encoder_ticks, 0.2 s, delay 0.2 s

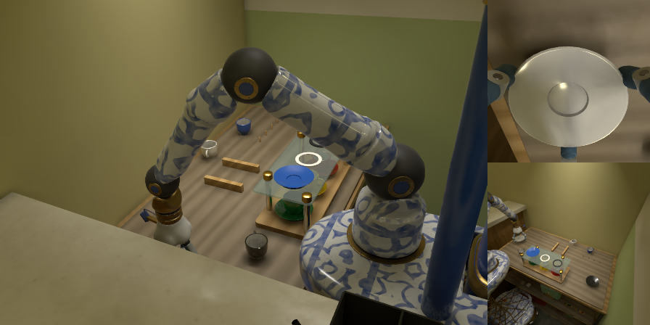R joints -25 46 -10 101 12 34 137, 514 149 67, 1 0 -100, -61 -79 0, 99, tips 0 -60 147, 49 28 146, -49 28 146. Torso joints 576. Base. Camera -33 746 839, 42 -74 -53, -89 -45 -7
1758,2568,1939,3195,2186,2436,3602,99,0,-60,147,49,28,146,-49,28,146,576,0,0,2048

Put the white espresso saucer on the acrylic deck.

1817,2423,1911,3310,2168,2472,3528,85,0,-57,147,45,26,147,-45,27,147,576,0,0,2048
